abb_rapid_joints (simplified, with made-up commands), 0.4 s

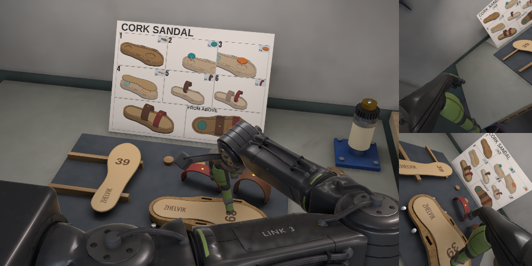R joints 83 69 -95 111 62 -50 29, 493 -291 80, 1 -9 -100, 93 37 -2, 96, tips 15 -10 124, 24 100 126, 6 103 126, -10 40 66, -21 39 59. L joints -2 107 17 125 88 -64 44, 409 340 268, 0 0 -100, -100 0 0, 96, tips 15 12 123, 21 -106 124, 4 -106 125, -13 -107 122, -28 -104 102. Torso joints 410. Base. Camera -274 -358 790, 80 12 -59, 16 -99 1
T_ROB_R: MoveAbsJ [83.2,68.5,-95.1,110.7,62.2,-49.6,28.5], v10, fine, tool0;
T_ROB_R: g_MoveTo 96.0;
T_ROB_R: Set_thumb [15.1,-9.6,123.8];
T_ROB_R: Set_index [23.5,99.8,126.2];
T_ROB_R: Set_middle [6.3,103.4,125.6];
T_ROB_R: Set_ring [-9.9,40.3,66.0];
T_ROB_R: Set_little [-21.2,39.2,59.3];
T_ROB_L: MoveAbsJ [-1.9,106.6,17.1,124.9,87.7,-63.9,43.5], v10, fine, tool0;
T_ROB_L: g_MoveTo 96.0;
T_ROB_L: Set_thumb [15.0,12.0,123.1];
T_ROB_L: Set_index [21.1,-105.6,124.2];
T_ROB_L: Set_middle [4.0,-106.2,125.3];
T_ROB_L: Set_ring [-12.6,-106.9,121.5];
T_ROB_L: Set_little [-28.1,-104.4,102.2];
Set_torso [410.2];
Set_base [0.0,0.0,0.0];

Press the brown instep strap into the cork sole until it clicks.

T_ROB_R: MoveAbsJ [84.4,67.6,-94.7,97.8,89.1,-44.8,-10.7], v150, fine, tool0;
T_ROB_R: Set_thumb [15.1,-10.0,124.4];
T_ROB_R: Set_index [23.8,103.2,125.0];
T_ROB_R: Set_middle [6.3,103.6,125.5];
T_ROB_R: Set_ring [-9.9,40.5,66.1];
T_ROB_R: Set_little [-21.0,39.1,59.3];
T_ROB_L: MoveAbsJ [-1.8,106.6,17.1,124.8,87.8,-63.9,43.5], v10, fine, tool0;
Set_base [0.0,-0.1,0.0];
